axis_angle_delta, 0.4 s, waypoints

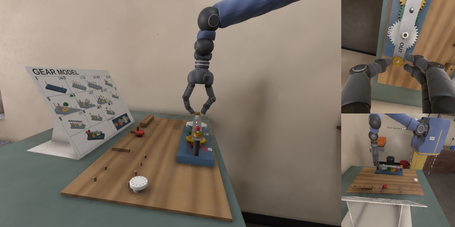R 446 -768 122, 1 0 -100, 100 9 1, 33, tips 0 -29 177, 15 26 178, -15 26 178. Base. Camera 543 -32 272, 3 -97 -24, -100 -4 6

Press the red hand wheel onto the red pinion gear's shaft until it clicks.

position: 0.2 0.0 1.2; gripper: 3.0; thumb: 0.0 0.2 -0.1; index: 0.0 0.0 0.0; middle: 0.0 0.0 0.0
base: 0.0 0.0 0.0
